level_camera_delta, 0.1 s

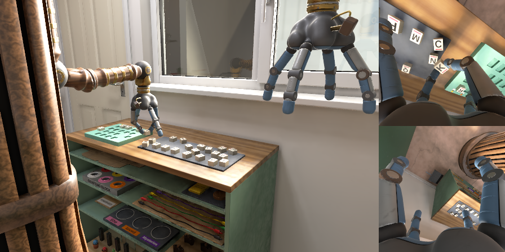R 273 99 577, 0 100 0, -69 0 73, 195, tips 0 -110 179, 109 0 179, 0 109 179, -109 0 179. L -214 346 1202, 0 100 0, -80 0 -60, 22, tips 0 20 179, 136 0 165, 0 -22 179, -135 0 167. Base. Camera 419, 0 26 96, 100 1 0

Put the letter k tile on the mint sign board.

R500500500 L469499507500461500485t500497498i500500500m500505498r495500495 B500500500
